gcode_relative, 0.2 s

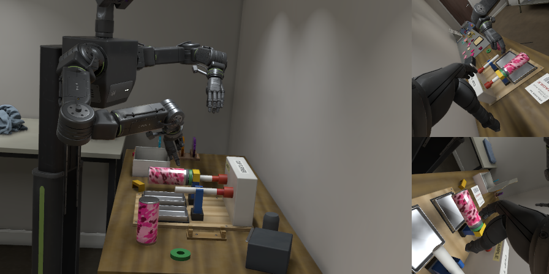R 385 -125 191, 30 17 -94, -51 86 0, 67, tips 13 0 105, 20 80 106, 6 79 106, -8 34 55, -18 32 48. L 422 140 330, -4 0 -100, -34 94 1, 81, tips 12 21 98, 18 -99 98, 3 -100 100, -11 -100 96, -23 -96 80. Base. Camera 844 -1643 624, -23 95 -22, 96 25 9

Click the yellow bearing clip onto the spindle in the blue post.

T1 G91 G1 X-22.9 Y39.6 Z3.2 A1.4 B-2.0 C6.7 S68.2
T1 M100 (index) 0.0 -1.0 0.1
T1 M100 (little) -0.2 -0.1 1.2
T2 G91 G1 X0.2 Y0.4 Z-0.1
